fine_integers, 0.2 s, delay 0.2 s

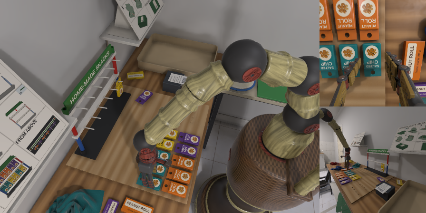R 530 248 864, -9 0 -100, 2 100 0, 59. Base. Camera 401 651 1832, 16 -63 -76, -96 -28 2
53043,24776,86397,-317,-30520,-47,5934,0,0,0

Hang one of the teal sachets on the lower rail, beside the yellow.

52944,24788,85527,-318,-30521,-47,5935,-4,0,0
